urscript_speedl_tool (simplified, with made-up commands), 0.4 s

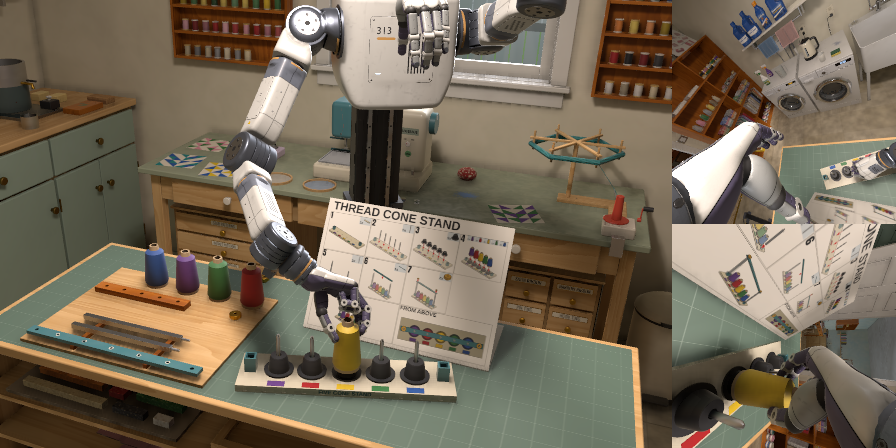R 37 725 1130, 31 76 -57, 87 1 49, 40, tips 15 18 125, 24 73 126, 6 72 125, -10 43 56, -22 42 51. L 135 205 1212, 0 100 0, -16 0 99, 96, tips 15 12 123, 21 -106 124, 4 -106 125, -13 -107 122, -28 -104 102. Base. Camera 840, 1 40 92, 100 -2 0

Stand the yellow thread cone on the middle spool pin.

right: speedl(in_tool([0.019, 0.002, 0.025, 0.00, 0.00, 0.00]), a=5)
right: rq_move(188)
right: set_thumb([0.000, 0.000, 0.000])
right: set_index([0.000, 0.000, 0.000])
right: set_middle([0.000, 0.000, 0.000])
right: set_ring([0.000, 0.000, 0.000])
right: set_little([0.000, 0.000, 0.000])
left: speedl(in_tool([0.000, 0.000, 0.000, 0.00, 0.00, 0.00]), a=5)
left: rq_move(0)
left: set_thumb([0.000, 0.000, 0.000])
left: set_index([0.000, 0.000, 0.000])
left: set_middle([0.000, 0.000, 0.000])
left: set_ring([0.000, 0.000, 0.000])
left: set_little([0.000, 0.000, 0.000])
set_base([0.000, 0.000, 0.000])
